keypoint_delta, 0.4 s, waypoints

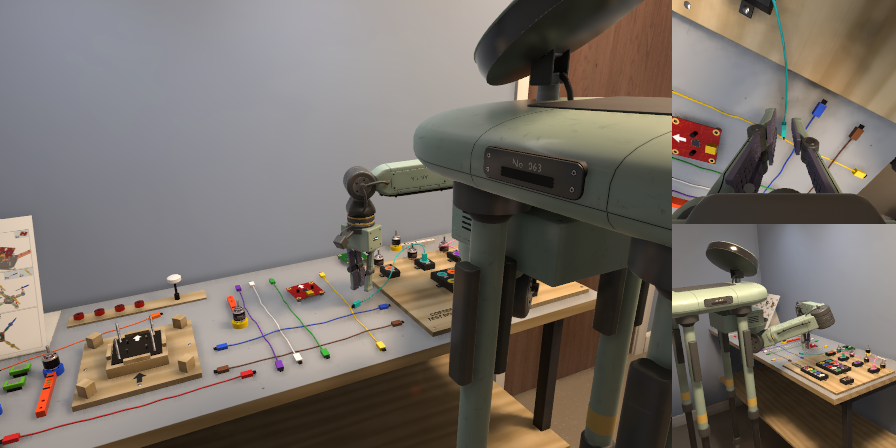R 43 483 1010, 0 100 0, 73 0 -68, 19. Base. Camera 539, -1 31 95, 100 5 0

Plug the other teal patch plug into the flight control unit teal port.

R491535491499500500498500499 B500500500
